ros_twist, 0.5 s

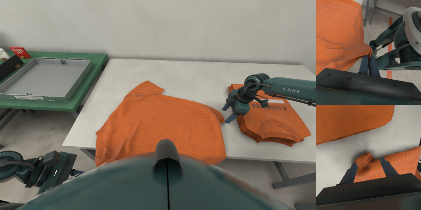R 500 -313 862, 0 14 -99, -100 9 1, 66. L 177 212 919, 3 -75 -66, -100 -3 0, 5. Base. Head 3 50. Camera 107 4 1383, 64 3 -77, 5 -100 0

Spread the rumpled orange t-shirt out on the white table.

right_twist: {linear: {x: 0.004, y: 0.002, z: -0.027}, angular: {x: 0.00, y: 0.00, z: 0.00}}
right_gripper: {position: 0.059}
left_twist: {linear: {x: 0.000, y: 0.000, z: 0.000}, angular: {x: 0.00, y: 0.00, z: 0.00}}
left_gripper: {position: 0.000}
cmd_vel: {linear: {x: 0.000, y: 0.000}, angular: {z: 0.000}}
head: {pan: 0.00, tilt: 0.00}
